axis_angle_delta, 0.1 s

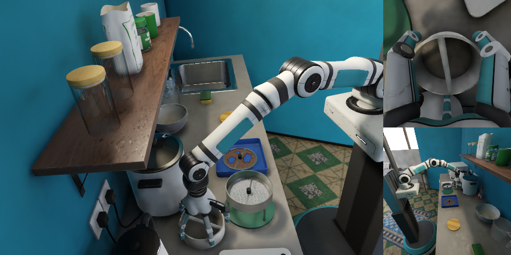R 760 198 50, 0 0 -100, 99 -14 0, 153, tips 0 -84 147, 80 -26 147, 49 68 147, -50 68 147, -80 -26 147. Camera 798 820 869, -6 -82 -57, -98 16 -12

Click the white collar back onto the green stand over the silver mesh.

position: 0.1 0.0 -0.1; rotation: -0.45 0.89 0.09 0.1; gripper: 13.1; thumb: 0.0 0.9 0.0; index: -1.0 0.3 0.0; middle: -0.6 -0.8 0.0; ring: 0.6 -0.8 0.0; little: 1.0 0.3 0.0
